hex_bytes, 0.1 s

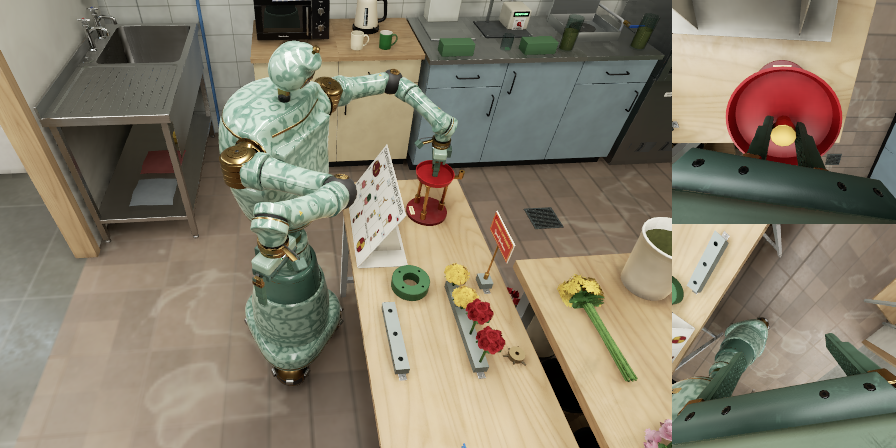R -123 877 695, 0 100 0, -49 0 -87, 110. L 412 1096 1436, 1 100 3, 12 -3 99, 30. Base. Camera 2118, 1 70 72, 100 -2 0

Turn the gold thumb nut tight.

8008008008008008000007FD8028058027FB840FCC800800800
